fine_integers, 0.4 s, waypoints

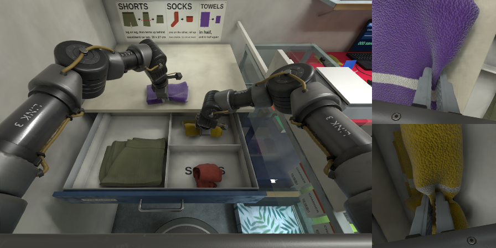R 619 -89 49, 45 0 -89, -89 0 -45, 7. L 726 98 163, 27 -10 -96, -96 -3 -27, 9. Base. Head 0 52. Camera 124 0 705, 62 0 -78, 0 -100 0
61939,-8898,4860,-19596,19648,-4657,721,72588,9826,16312,-21381,21012,-4046,870,0,0,0,-5,9008

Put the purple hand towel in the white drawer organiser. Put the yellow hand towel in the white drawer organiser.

60544,-8893,7827,-19547,19591,-4734,406,72615,9818,16025,-21396,21036,-4008,483,-5,0,1,-5,9004
